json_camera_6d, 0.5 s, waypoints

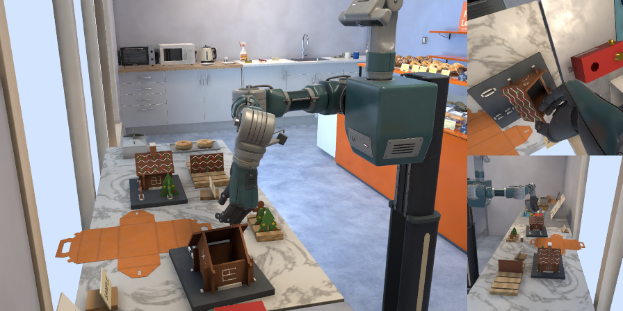R -18 122 1049, -59 48 66, 37 88 -31, 18, tips 15 30 125, 21 63 126, 4 63 125, -13 64 121, -27 65 109. Base. Camera 630, -2 -96 -29
{"arm": {"position": [-0.018, 0.122, 1.049], "rotation": [0.722, -0.060, 0.689, 0.368, 0.877, -0.309], "gripper": 0.018, "thumb": [0.015, 0.030, 0.125], "index": [0.021, 0.063, 0.126], "middle": [0.004, 0.063, 0.125], "ring": [-0.013, 0.064, 0.121], "little": [-0.027, 0.065, 0.109]}, "base": [0.000, 0.000, 0.000]}

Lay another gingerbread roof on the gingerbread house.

{"arm": {"position": [-0.018, 0.109, 1.045], "rotation": [0.718, -0.067, 0.692, 0.380, 0.872, -0.309], "gripper": 0.018, "thumb": [0.015, 0.030, 0.125], "index": [0.021, 0.064, 0.126], "middle": [0.004, 0.063, 0.125], "ring": [-0.013, 0.064, 0.121], "little": [-0.027, 0.065, 0.109]}, "base": [0.000, 0.000, 0.000]}
